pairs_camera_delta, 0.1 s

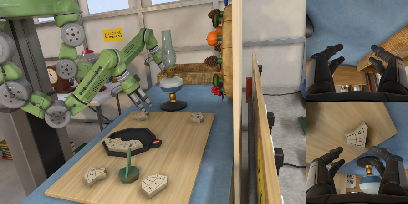R -45 11 1083, 50 74 45, -39 -27 88, 68, tips 18 -42 147, 18 42 147, -18 42 147, -18 -42 147. L 92 -166 1388, 51 75 42, -17 -39 91, 68, tips 18 42 147, 18 -42 146, -18 -42 146, -18 42 146. Base. Camera 446, -12 -93 -34

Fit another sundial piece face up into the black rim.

R: position x=+1 y=+13 z=+4 grip=+1 thumb thumb_x=+0 thumb_y=+0 thumb_z=+0 index index_x=+0 index_y=+0 index_z=+0 middle middle_x=+0 middle_y=+0 middle_z=+0 ring ring_x=+0 ring_y=-1 ring_z=+0 | L: position x=+0 y=+0 z=+0 grip=+1 index index_x=+0 index_y=+0 index_z=+0 middle middle_x=+0 middle_y=+0 middle_z=+0 ring ring_x=+0 ring_y=+0 ring_z=+0 | base forward=+0 left=+0 turn_left=+0.0
